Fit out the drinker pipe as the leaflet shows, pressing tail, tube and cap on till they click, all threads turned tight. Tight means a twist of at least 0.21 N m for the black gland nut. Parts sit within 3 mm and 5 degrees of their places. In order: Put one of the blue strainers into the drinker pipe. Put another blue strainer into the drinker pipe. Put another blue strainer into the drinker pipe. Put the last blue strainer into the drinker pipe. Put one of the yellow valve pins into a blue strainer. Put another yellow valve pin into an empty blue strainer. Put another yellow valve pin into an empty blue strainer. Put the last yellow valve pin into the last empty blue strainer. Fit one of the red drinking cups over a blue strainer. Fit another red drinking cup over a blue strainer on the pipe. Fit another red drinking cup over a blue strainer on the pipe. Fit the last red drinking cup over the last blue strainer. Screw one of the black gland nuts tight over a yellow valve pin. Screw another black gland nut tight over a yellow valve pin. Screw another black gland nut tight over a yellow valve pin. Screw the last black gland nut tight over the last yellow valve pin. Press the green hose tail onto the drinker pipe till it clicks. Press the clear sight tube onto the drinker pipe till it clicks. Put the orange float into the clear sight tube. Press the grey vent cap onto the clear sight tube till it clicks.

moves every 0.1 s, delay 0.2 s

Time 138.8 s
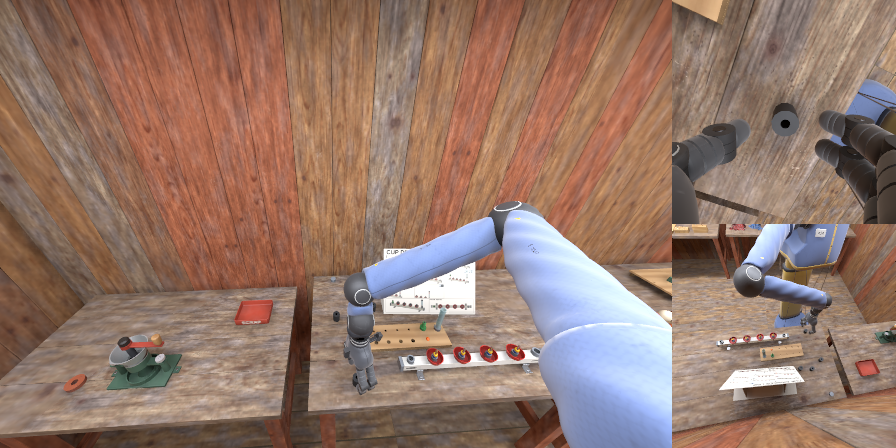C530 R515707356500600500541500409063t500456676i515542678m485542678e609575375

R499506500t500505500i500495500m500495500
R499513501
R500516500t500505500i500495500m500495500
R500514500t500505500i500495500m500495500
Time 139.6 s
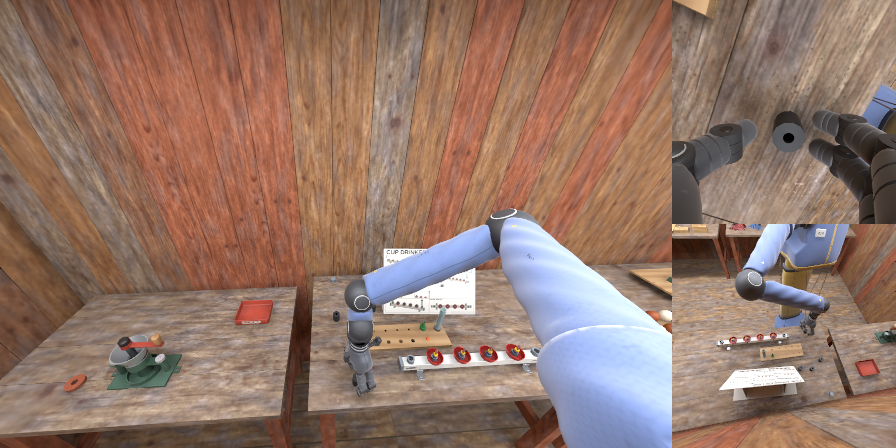C530 R515715357500600500541500409047t500465677i515534678m485534678e609580375

Rt500505500i500495500m500495500e499498500
R499499499t500505500i500495500m500495500
Rt500505500i500495500m500495500
Rt500505500i500495500m500495500
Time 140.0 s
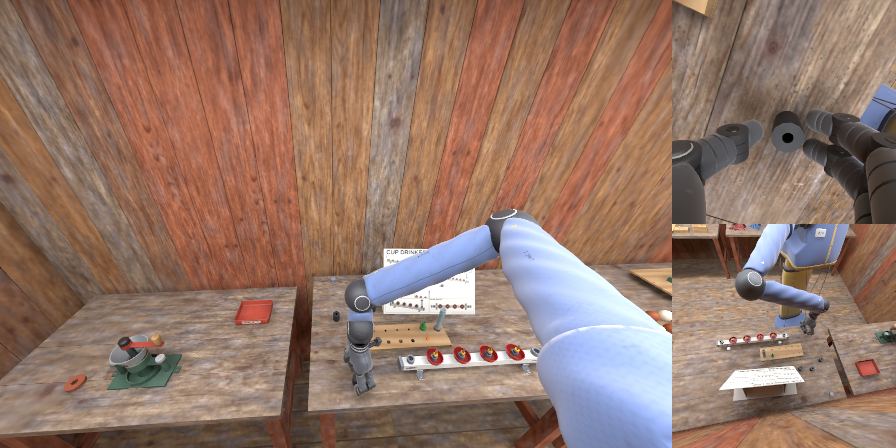C530 R515715356500600500541500409037t500470677i515529678m485529678e609580375

Rt500505500i500495500m500495500
Rt500505500i500495500m500495500
Rt500505500i500495500m500495500
Rt500499500i500495500m500500499
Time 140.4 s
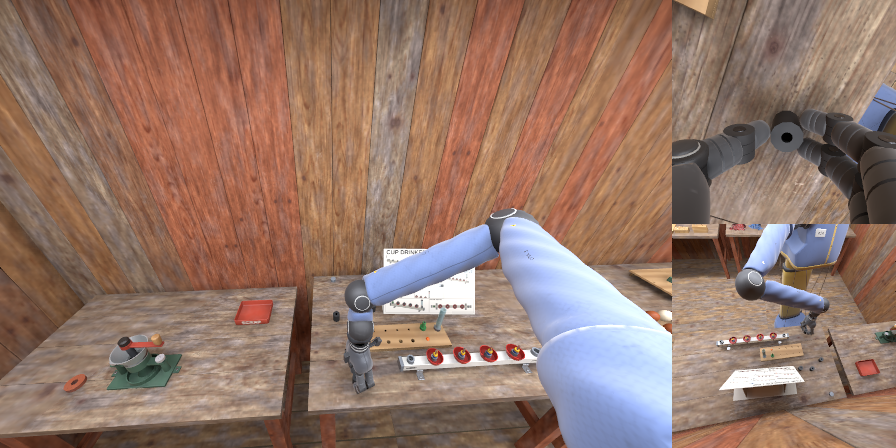C530 R515715357500600500541500409025t500476677i515523678m485523678e609580375

Rt500503499i500499499m500498499
Rt500506497i500497498m500495498
Rt500507498i500498499m500496499
Rt500505498i500498499
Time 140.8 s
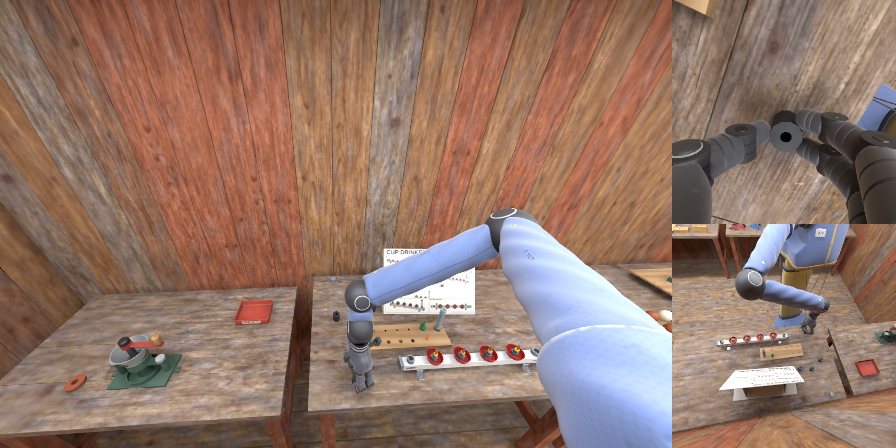C530 R515715357500600500541500409023t500476677i515520678m485522678e609580375

Rt500504499
Ri500497499
hold
hold
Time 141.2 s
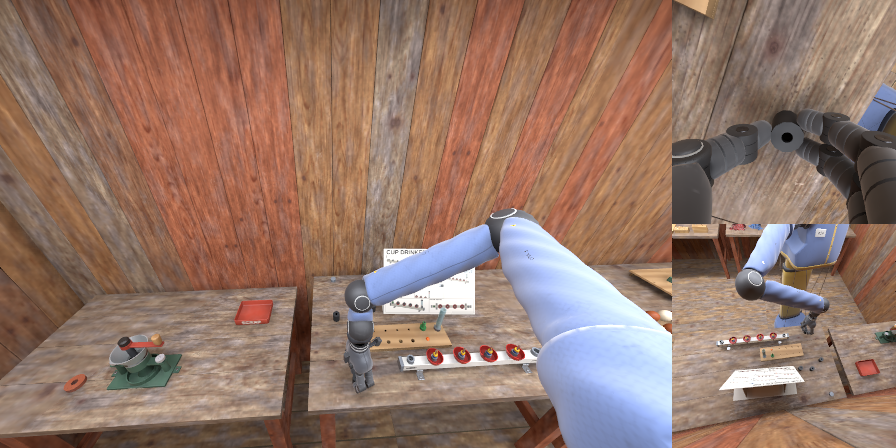C530 R515715357500600500541500409021t500478676i515521678m485522678e609580375

hold
hold
R500499498
Rt500505498
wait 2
R500492499500497500500i500496499m500495499
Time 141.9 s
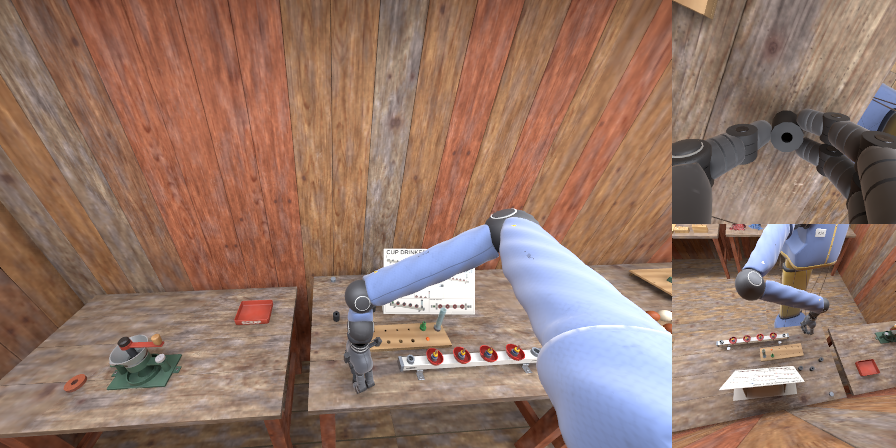C530 R515715356500600500541500409021t500478676i515521678m485522678e609580375

R503484500500493500500
R513476501500484500500
R526474503500475499500e530476488
R538474505500468500500t500506499e541474479
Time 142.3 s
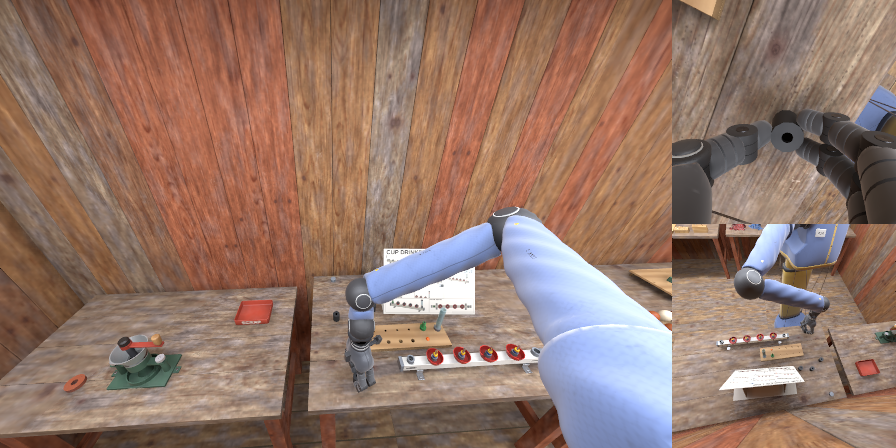C530 R516712357500600500546500411021t500478676i515521678m485522678e611578375

R546477506500464500500e550476472
R549480506500463500500e553480467
R548481507500464500500
R548481508499464499500
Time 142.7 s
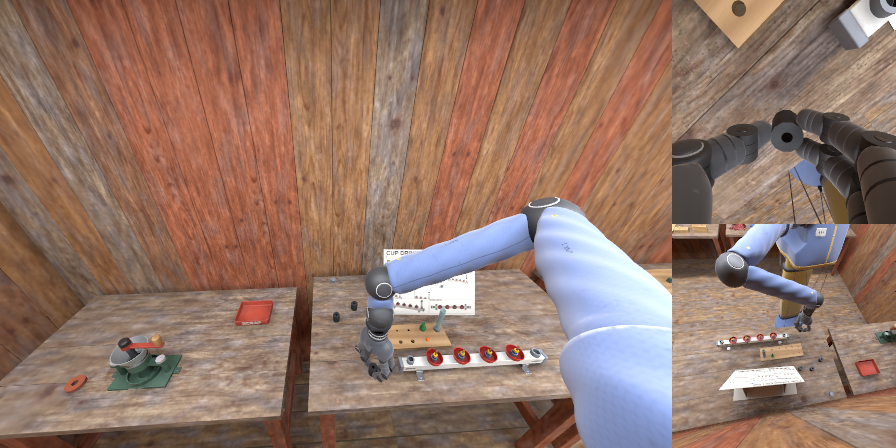C530 R534701360500600501583501445021t500478677i515521678m485522678e632566364

R548482507499464499500e544486462
R547482507500463499500e544486459
R547482506500463500500
R548481507500464500500
